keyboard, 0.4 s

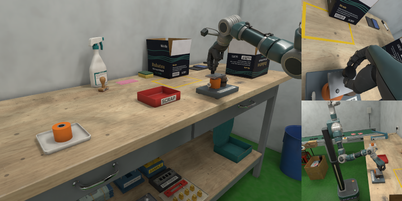R 308 194 987, 0 100 -1, -7 1 100, 28, tips 16 26 124, 24 69 125, 6 69 125, -10 40 60, -21 40 53. Base. Camera 317, -1 35 94, 100 2 0

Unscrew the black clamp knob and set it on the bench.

> s1 q48 x15 ring 0 0 -1 little 0 1 -1
